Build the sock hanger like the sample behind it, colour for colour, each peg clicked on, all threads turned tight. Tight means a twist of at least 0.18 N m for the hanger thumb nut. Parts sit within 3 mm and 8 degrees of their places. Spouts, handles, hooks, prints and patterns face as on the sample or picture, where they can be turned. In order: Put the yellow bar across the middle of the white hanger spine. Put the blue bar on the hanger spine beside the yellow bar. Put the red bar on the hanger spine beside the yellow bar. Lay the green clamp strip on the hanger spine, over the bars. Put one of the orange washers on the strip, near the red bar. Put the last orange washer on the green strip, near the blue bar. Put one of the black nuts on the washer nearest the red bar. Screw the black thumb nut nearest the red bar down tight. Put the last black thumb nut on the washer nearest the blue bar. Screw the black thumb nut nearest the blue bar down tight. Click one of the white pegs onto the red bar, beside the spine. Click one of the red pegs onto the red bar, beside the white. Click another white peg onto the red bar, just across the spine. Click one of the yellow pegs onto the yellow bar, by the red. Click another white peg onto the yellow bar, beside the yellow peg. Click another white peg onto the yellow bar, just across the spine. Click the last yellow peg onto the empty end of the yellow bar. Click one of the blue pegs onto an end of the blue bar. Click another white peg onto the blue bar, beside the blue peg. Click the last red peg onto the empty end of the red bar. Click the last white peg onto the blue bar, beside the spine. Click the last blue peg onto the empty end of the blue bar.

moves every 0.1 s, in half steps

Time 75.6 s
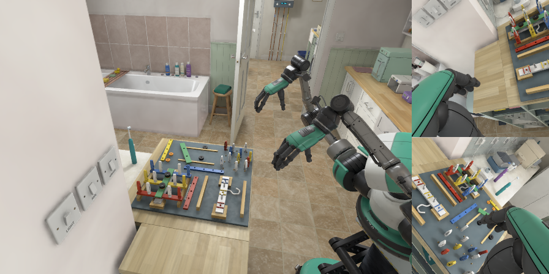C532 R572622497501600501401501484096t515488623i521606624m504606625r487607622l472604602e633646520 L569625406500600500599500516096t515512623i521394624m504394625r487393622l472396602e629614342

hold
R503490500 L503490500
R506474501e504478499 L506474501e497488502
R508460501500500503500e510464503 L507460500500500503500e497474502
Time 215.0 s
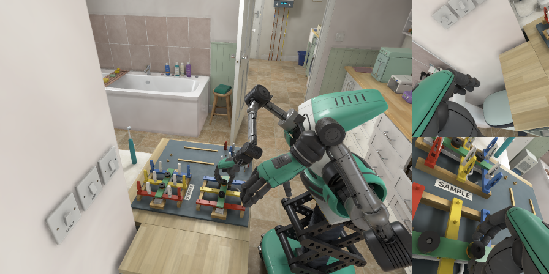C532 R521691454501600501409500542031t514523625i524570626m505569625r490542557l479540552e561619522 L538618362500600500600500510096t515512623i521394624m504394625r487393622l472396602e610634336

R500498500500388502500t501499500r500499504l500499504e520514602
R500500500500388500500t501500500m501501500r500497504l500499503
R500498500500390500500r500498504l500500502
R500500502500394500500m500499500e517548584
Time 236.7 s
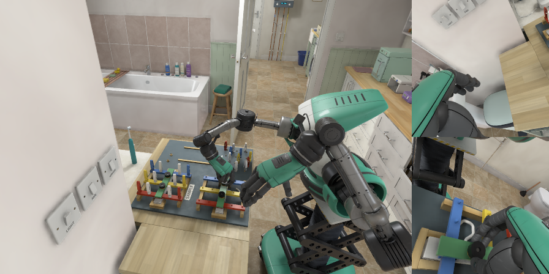C532 R521691454501600501587500451020t511529624i524563625m505564625r490543555l478542550e550652526 L538618362500600500600500510096t515512623i521394624m504394625r487393622l472396602e610634336

R498496499500486500500t500499500i500502500m500502500
R500482498500486500500t500499500i500502500m500502500
R500466498500488500500t500498500i500502500m500502500
R502472500500492500500t501492500i499507500m500507500r500499502l500499501
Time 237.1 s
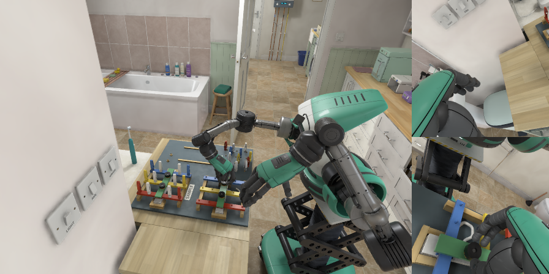C532 R521689454501600501591500459024t511527624i524566625m505566625r490543555l478542550e549651522 L538618362500600500600500510096t515512623i521394624m504394625r487393622l472396602e610634336

R502488501t503494500i499506500m501506500r500498506l501498505
R500498502m501504500r500499505l500498504
Rt503499500i500501500r500499507l501498506
R500498498
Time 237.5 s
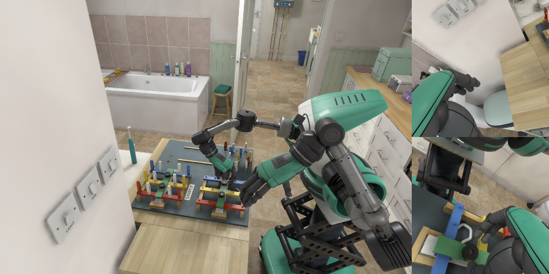C532 R521686454501600501592500461036t514521624i523572625m506572625r490541561l478540555e549650522 L538618362500600500600500510096t515512623i521394624m504394625r487393622l472396602e610634336

R498492482r500499504l501500504
R495488462r500500502l500500502
R488490435
R484498420
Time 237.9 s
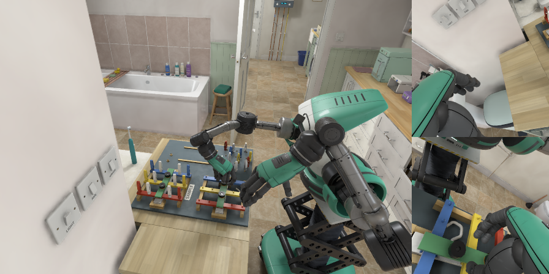C532 R520685447501600501592499461036t515521624i524572625m506572625r490540566l479539559e549650513 L538618362500600500600500510096t515512623i521394624m504394625r487393622l472396602e610634336

R487506431
R491512455
R495510481
hold
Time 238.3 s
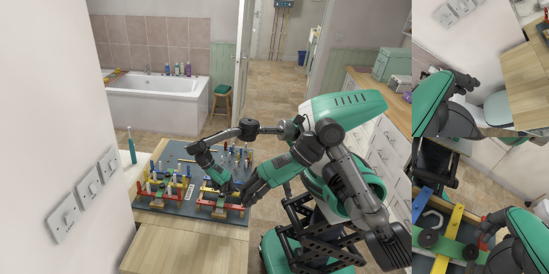C532 R517686436501600501592500461036t515521624i524572625m506572625r490540566l478539559e549650499 L538618362500600500600500510096t515512623i521394624m504394625r487393622l472396602e610634336

hold
hold
hold
R501504498e500494500
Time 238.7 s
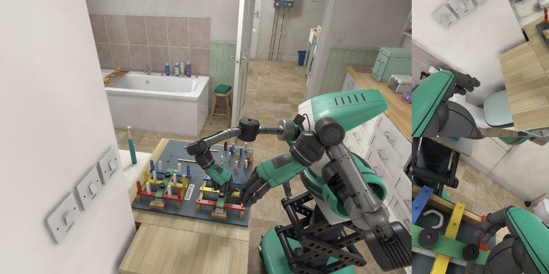C532 R517687436501600501592500461036t515521624i524572625m506572625r490540566l478539559e549650500 L538618362500600500600500510096t515512623i521394624m504394625r487393622l472396602e610634336

R501508498
R500510500
R500512500t500503500i500498500m500496500
R500512500t500504500i500496500m500495500
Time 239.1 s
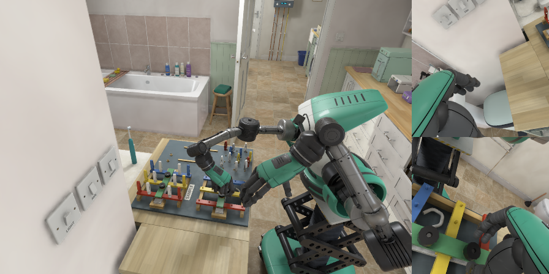C532 R517689436501600501592500461035t515521624i524572625m506572625r490540566l478539559e549650500 L538618362500600500600500510096t515512623i521394624m504394625r487393622l472396602e610634336

R500510500t500504500m500495500
R500510502t500503500i500496500m500495500
Rt500503500i500496500m500495500
R500502500t500503500i500496500m500495500
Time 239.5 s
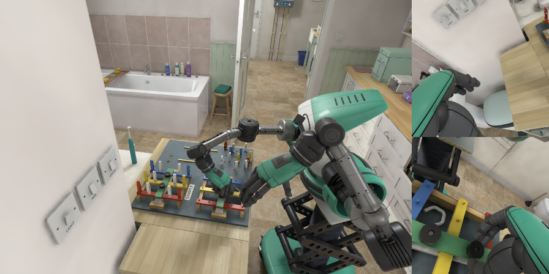C532 R517691436501600501592500461026t515525624i524567625m506566625r490540566l478539559e549651500 L538618362500600500600500510096t515512623i521394624m504394625r487393622l472396602e610634336

R500500500t500503500i500496500m500500499
R500502500500504500500t500501500i500501500m500500499
R500502500500522500500t501512497i499495498m500493497r500500499l500500499
R500502500500544500500t502524492i498488496m499486495r500500497l501500497
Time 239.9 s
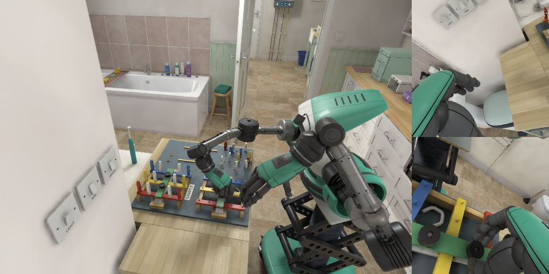C532 R517691436501600501589500455022t515528624i524565625m506564625r490540565l478539559e549652503 L538618362500600500600500510096t515512623i521394624m504394625r487393622l472396602e610634336

R500502502500554500500t503524491
R500502502498556500500t504525491i498487496m499487495r500500497l501501497e500496572
R500500500500496500500t507528490i498486496m500485494r500500497l501501498
Rt509527490l500501498
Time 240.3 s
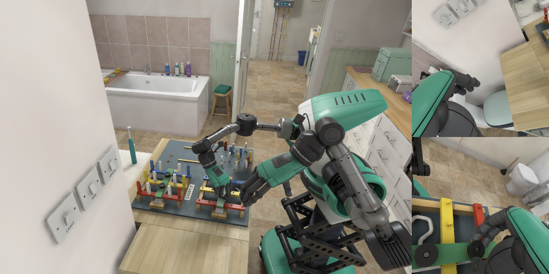C532 R517691436500600501576500435018t511530623i524564625m505562625r490540562l479540555e548652512 L538618362500600500600500510096t515512623i521394624m504394625r487393622l472396602e610634336

Rr500500497l500500498
Ri497486495l500500498
Rr500501497l500501498
R502500500500502500500t506531487i497484494m499485493l500501498
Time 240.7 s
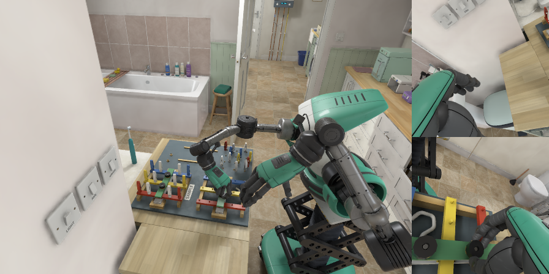C532 R517691436501600501580500440018t514530624i524564625m506562625r490541559l479540553e548652509 L538618362500600500600500510096t515512623i521394624m504394625r487393622l472396602e610634336

R500500500500522500500t507532486i497483493m499484492
R500498500500548500500r499501498l500501499
R500498500500542500500i497483494l500501499
R500498500500520500500
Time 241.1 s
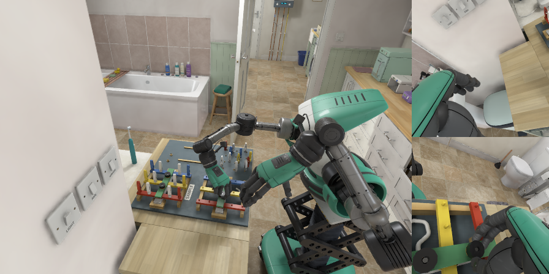C532 R518691436501600502564500423017t510530623i524563625m505561625r490542556l478542551e548652517 L538618362500600500600500510096t515512623i521394624m504394625r487393622l472396602e610634336

Rt512532486r500501499
hold
hold
R502498500498512500500t513532486r500501500
